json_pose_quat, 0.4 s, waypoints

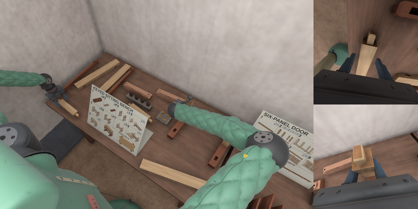R 833 116 183, 73 10 -67, 13 -99 0, 40. L 306 797 52, 3 -26 -97, 99 13 0, 60. Base. Camera 234 -222 1193, 38 40 -83, 71 -70 -1
{"right": {"position": [0.833, 0.116, 0.183], "rotation": [0.027, -0.912, -0.058, -0.404], "gripper": 0.040}, "left": {"position": [0.306, 0.797, 0.052], "rotation": [0.099, 0.656, 0.744, -0.086], "gripper": 0.060}, "base": [0.000, 0.000, 0.000]}

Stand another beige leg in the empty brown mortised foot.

{"right": {"position": [0.832, 0.116, 0.165], "rotation": [0.029, -0.914, -0.052, -0.401], "gripper": 0.030}, "left": {"position": [0.306, 0.794, 0.029], "rotation": [0.098, 0.658, 0.742, -0.085]}, "base": [0.000, 0.000, 0.001]}
